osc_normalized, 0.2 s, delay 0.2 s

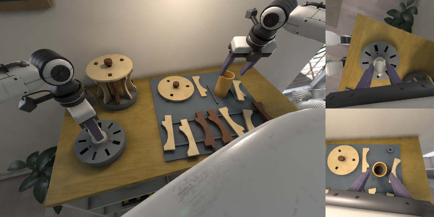R 416 -560 156, 29 -18 -94, -51 -86 0, 73. L 481 13 92, 0 0 -100, 99 17 0, 45. Base. Head -32 50. Camera 135 -41 533, 54 -34 -77, -53 -85 0

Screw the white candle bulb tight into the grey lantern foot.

[0.000, 0.000, 0.000, 0.000, 0.000, 0.000, -0.15, 0.000, -0.002, 0.001, -0.011, 0.005, 0.637, 0.30, 0.000, 0.000, 0.000, 0.000, 0.000]
